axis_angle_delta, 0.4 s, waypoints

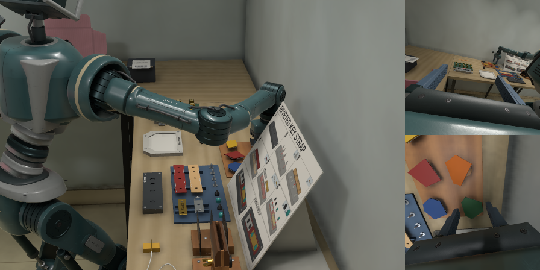R 440 -513 46, -1 1 -100, 77 -64 -1, 60. L 307 377 263, 55 -83 -7, -83 -56 3, 110. Base. Camera -1020 -1356 882, 73 55 -41, 60 -80 1

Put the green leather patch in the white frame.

right position: 0.0 0.0 -1.7; rotation: -0.21 -0.95 -0.23 0.1
